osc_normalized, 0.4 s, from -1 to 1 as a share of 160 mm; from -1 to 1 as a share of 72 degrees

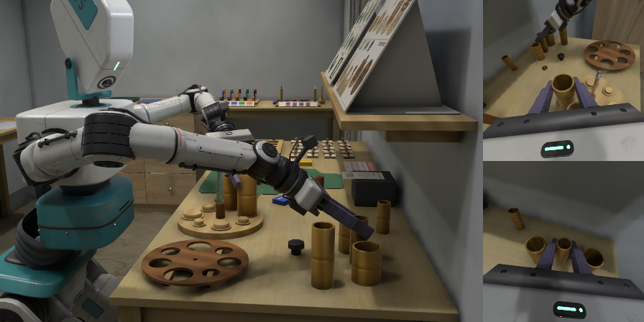R 721 -232 79, 80 14 -58, 17 -98 0, 35. L 462 8 110, 42 -72 -55, -86 -50 -1, 51. Base. Camera 579 -1248 458, -10 97 -23, 99 10 -2

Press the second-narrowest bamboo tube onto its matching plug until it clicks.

[-0.059, 0.025, 0.112, 0.003, -0.002, 0.034, 0.64, 0.002, 0.000, 0.063, 0.000, 0.000, 0.000, -0.03, 0.000, 0.000, 0.000]
